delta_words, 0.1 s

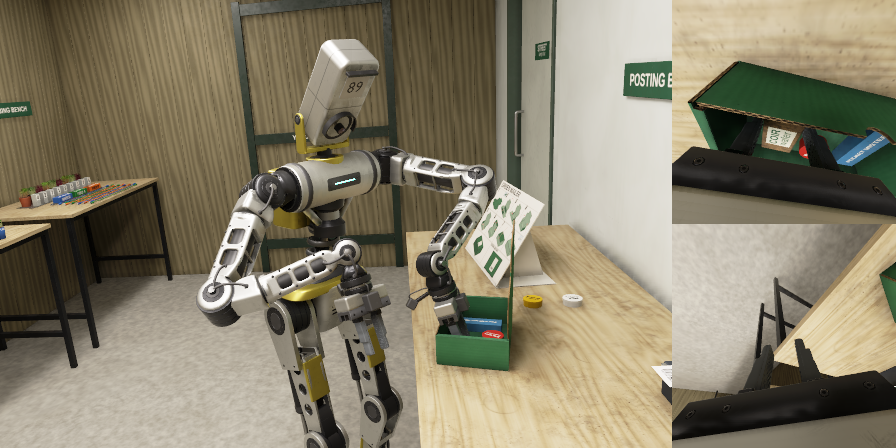R 42 549 1047, 23 93 -29, 79 0 61, 30. L 265 640 1218, 32 94 -11, 33 0 94, 55. Base. Camera 1476, -2 25 97, 100 8 0

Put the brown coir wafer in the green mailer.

L right 1 down 10 near 1 tipaway 0 close 4 B500500500
